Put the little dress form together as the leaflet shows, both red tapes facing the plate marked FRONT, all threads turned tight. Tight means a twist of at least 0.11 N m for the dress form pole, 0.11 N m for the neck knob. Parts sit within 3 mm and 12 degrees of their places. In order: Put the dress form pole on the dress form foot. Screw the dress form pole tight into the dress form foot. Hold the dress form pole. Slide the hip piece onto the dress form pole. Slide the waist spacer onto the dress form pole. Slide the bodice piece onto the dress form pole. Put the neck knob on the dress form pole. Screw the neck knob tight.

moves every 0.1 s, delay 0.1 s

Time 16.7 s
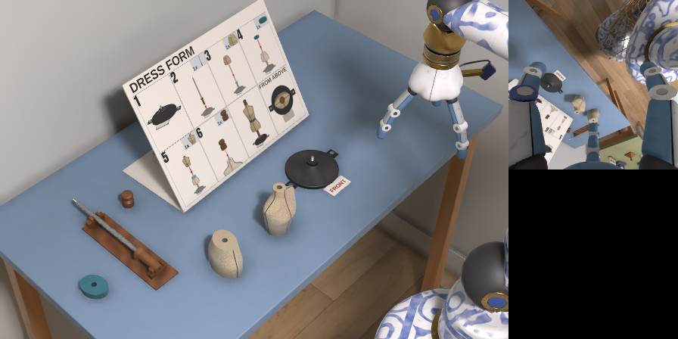C545 R573747525499600500461500408142t500418647i571541647m429541647e618688458

hold
B503499500
B512495500
B524490500
B534486500
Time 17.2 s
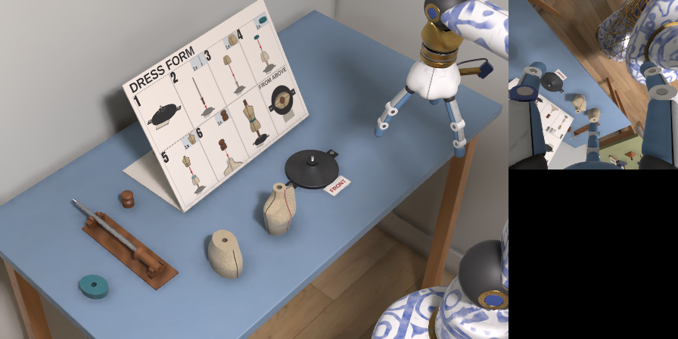C545 R571747527499600500461500408142t500418647i571541647m429541647e617688459

B540484500
B542484500
B541484500
B535486500
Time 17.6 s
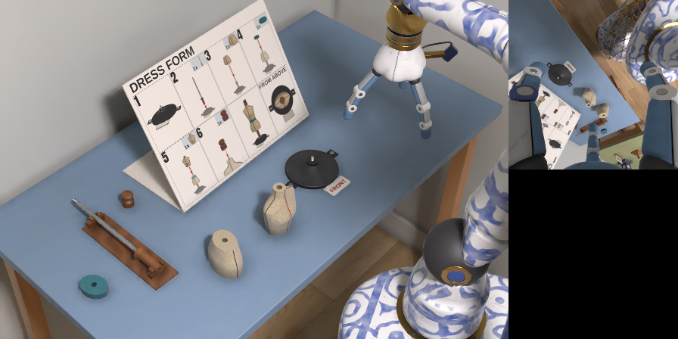C545 R556747541500600500461500408142t500418647i571541647m429541647e601688474

B526490500
B515494500
hold
hold
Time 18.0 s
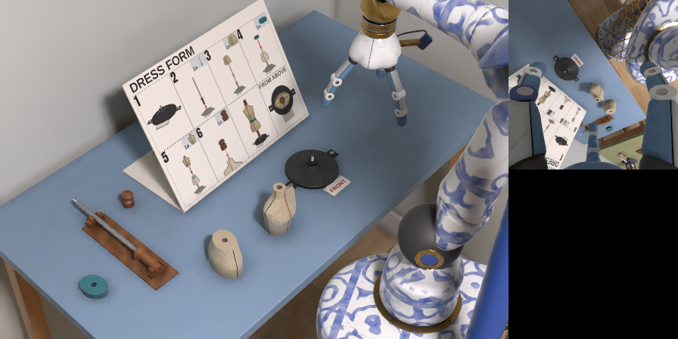C545 R550747547500600500461500408142t500418647i571541647m429541647e596688480

hold
hold
hold
hold
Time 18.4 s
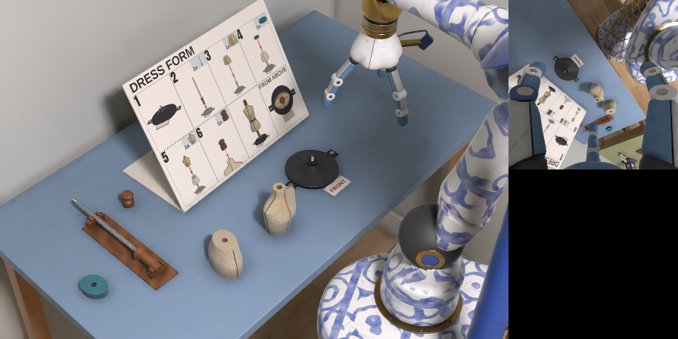C545 R551747547500600500461500408142t500418647i571541647m429541647e596688480

R493502498500501500500t500503500i498499500m502499500
R484506497500504500500t500508500i493496500m507496500
R472510494500511500500t500512500i490494500m510494500
R464513492500519500500t500510500i491495500m509495500
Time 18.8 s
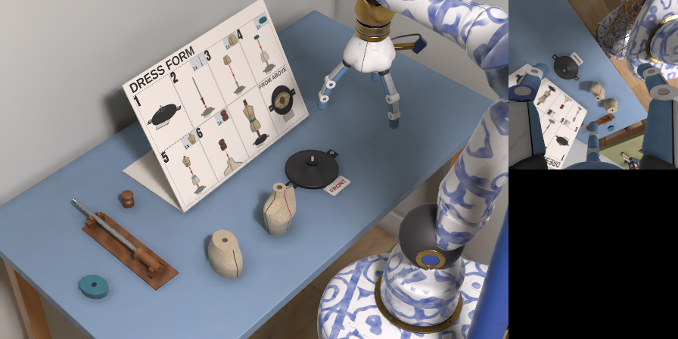C545 R547749546500600500457500410135t500424647i566538647m435538647e594687480

R460514491500527500500t500508500i491495500m509495500
R460515491500533500500t500506500i491495500m509495500
R461515491500536501500t500505500i491495500m509495500
R461515491500536501500t500505500i491495500m509495500
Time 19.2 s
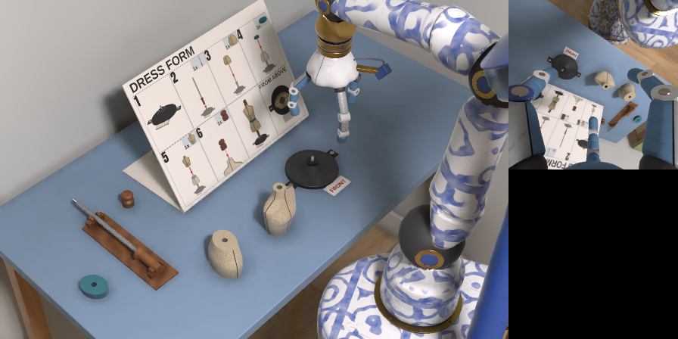C545 R528755542500600500420500439107t500436647i552530647m448530647e580684482

R461515491500536501500t500507500i491495500m509495500
R461515491500536501500t500508500i491494500m509494500
R461515491500537501500t500508500i490494500m510494500
R462515491500537501500t500508500i490494500m510494500
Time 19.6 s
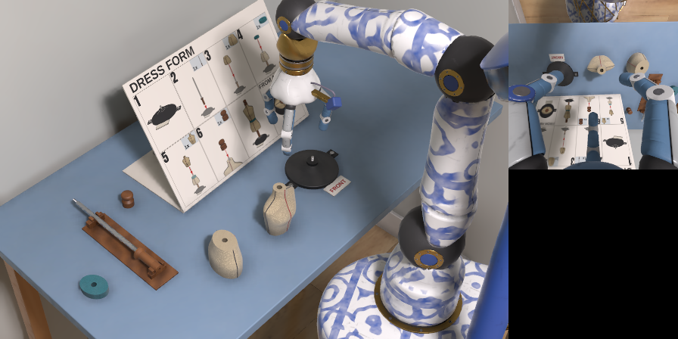C545 R511762539500600500401500488084t500445647i542524647m458524647e568684484

R461515492500537501500t500508500i489494500m511494500
R462515492500536500500t500508500i489494500m511494500
R461516491500536500500t500510499i489494499m511494499
R462516491501536501500t500512499i490494499m510494499
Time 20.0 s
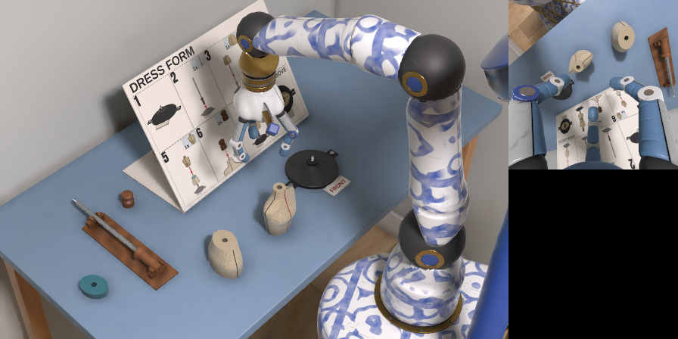C545 R495768536501600500408501540057t500456647i529517647m471517647e554685487

R462516492501537501500t500512500i495497500m505497500
R462516492500537501500t500512500i496498500m504498500
R462517492500536501500i499500500m501500500
R462517491501536501500t500506498i489493496m512493496
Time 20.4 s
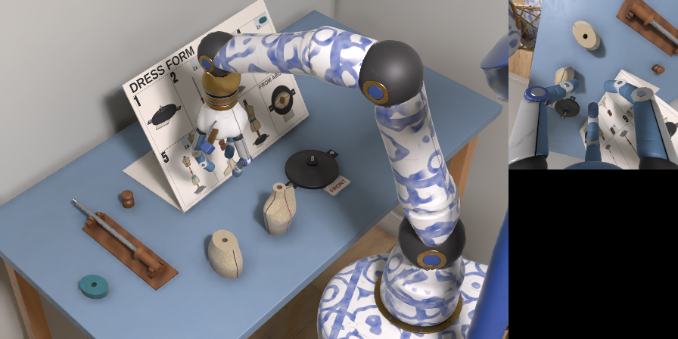C545 R480774533501600500437501577039t500470647i523513647m477513647e544688488

R462517492501537501500t500501500i499499500m501499500
R463517492500537501500t500503500i497498499m503498499
R463518492500536501500t500511497i490494495m510494495
R463518492501536501500t500502501i503502501m497502501
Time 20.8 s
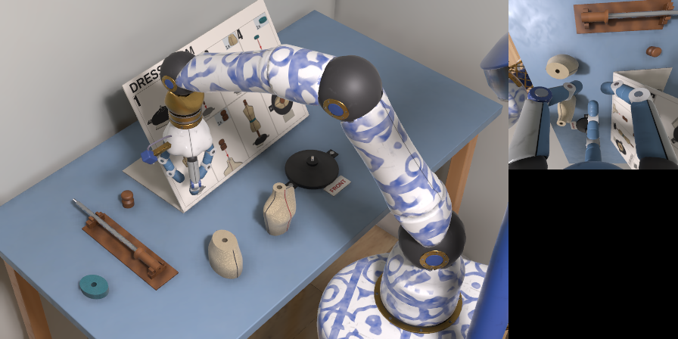C545 R464782530501600500485501599029t500474646i518510645m482510645e530694487

R463519492501537501500
R464520492500537501500
R464521492500536501500e467528491
R463523493501535501500
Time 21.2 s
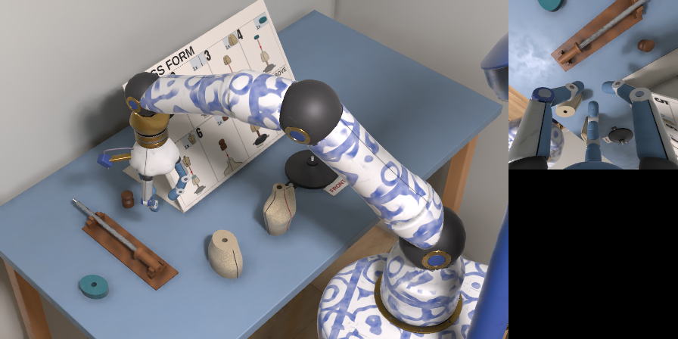C545 R447791527501600499543500590033t500475647i521512646m479512646e512707484

R465526492501529501500
R469528494500521501500
R479524496500512501500
R489517498
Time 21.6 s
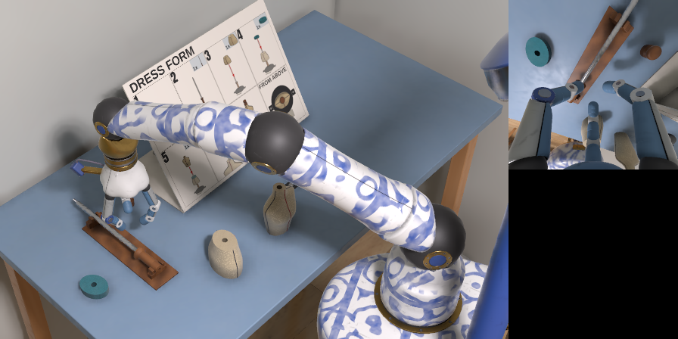C545 R434803524501600500570500572033t500475647i522512646m479512646e501719484

R496508499501501501500
hold
R500500501500500500500
hold
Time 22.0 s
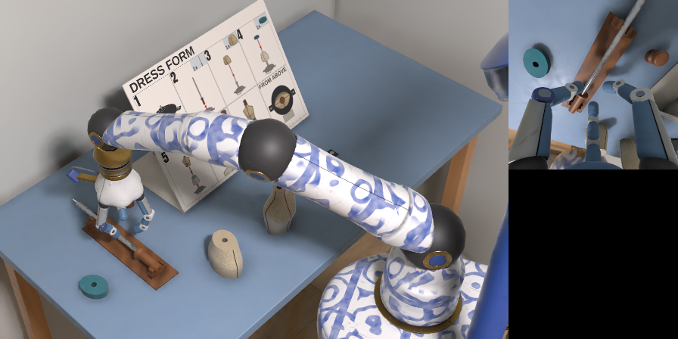C545 R433805524500600500571500571033t500475647i522512646m479512646e500721483

hold
R499506501
R499514501500500501500
R499521501
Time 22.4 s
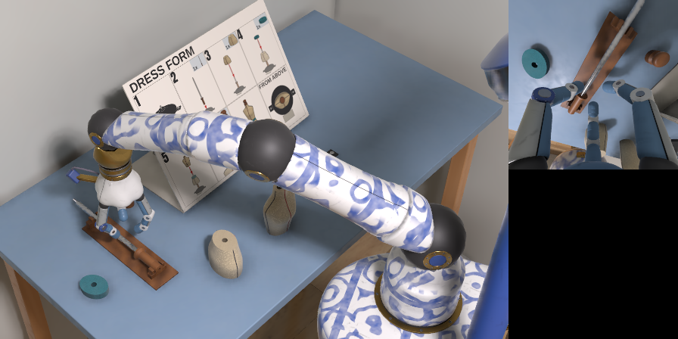C545 R433808524500600500571500571033t500475647i522512646m479512646e499722484

R500523501
R500520500
R501515500
R500507500
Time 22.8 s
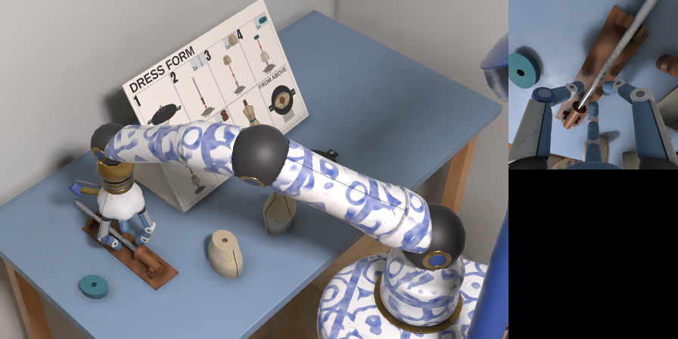C545 R432816524500600500571500571033t500475647i522512646m479512646e497725484

hold
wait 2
Rt500506500i496498500m504498500
hold
Rt500506500i496498500m504497500
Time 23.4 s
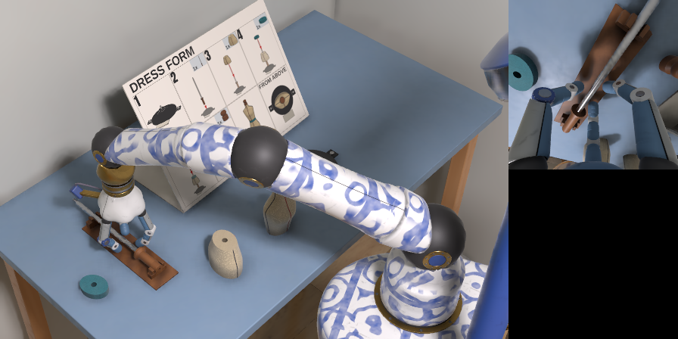C545 R432816524499600500571500571032t500477647i521512647m479512647e497725484

Rt500506500i496497500m504497500
Rt500506500i496497500m504497500
Rt500506500i496497500m504498500
Rt500500499i496498500m505498500
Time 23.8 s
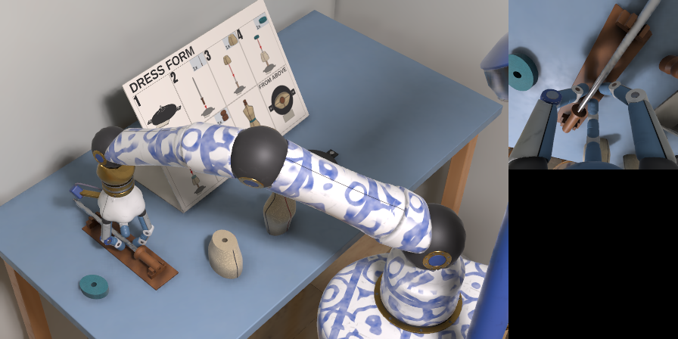C545 R432816524499600500571500571017t500485647i515509647m485509647e497725484

Ri495497500m505497500
Ri495497500m505496500
Ri495497499m505496499
Ri494496499m506496499
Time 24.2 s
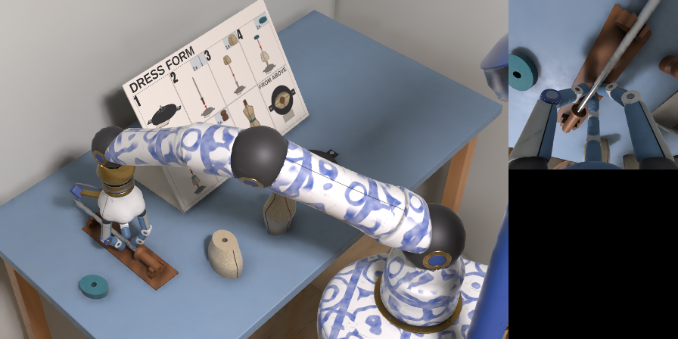C545 R432816524499600500571500571012t500483647i511507647m489507648e497725484

Rt500501500m506496499
Ri495496499
Rt500503499i497498498m503497498
Rt500507497i494496496m507495495
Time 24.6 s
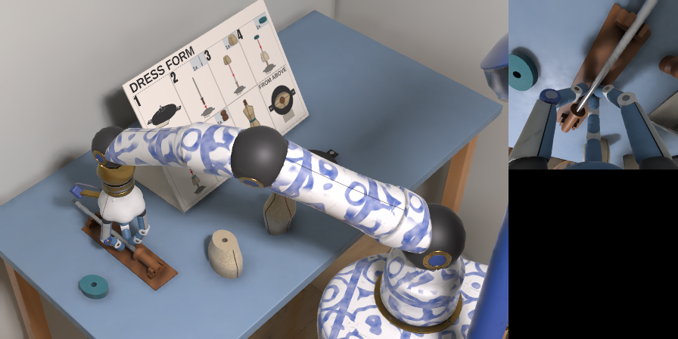C545 R432816524499600500571500571007t500482647i507505648m493505648e497725484

Rt500510495i490493493m510493492
Rt500510495i489493493m511493492
Rm510493493
hold
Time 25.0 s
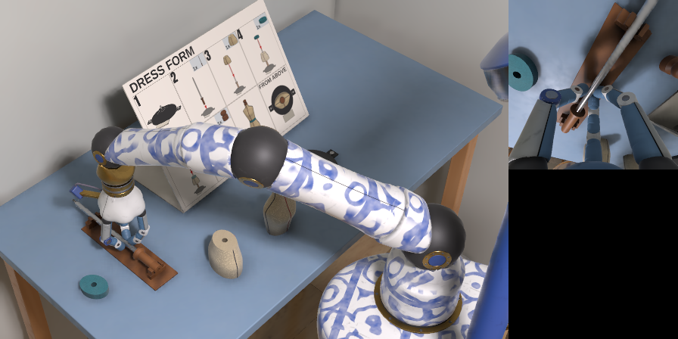C545 R432817524499600500571500571005t500483647i506504646m494504646e497725484

hold
hold
hold
R501499500
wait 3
R500491500
R500483500
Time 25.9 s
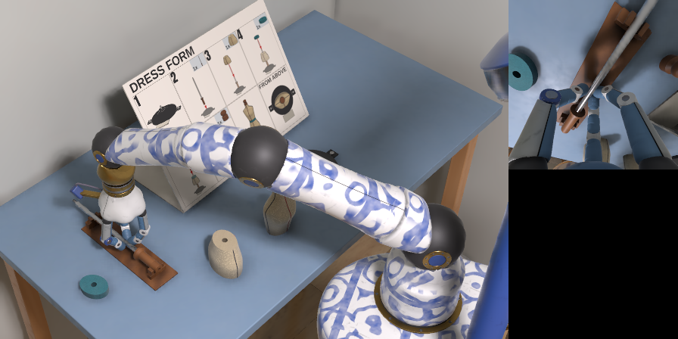C545 R432816524500600500571500571005t500483647i506504646m494504646e497725484

R500475500
R502470502500500501500
R508462505500498505500
R517456510499495509500
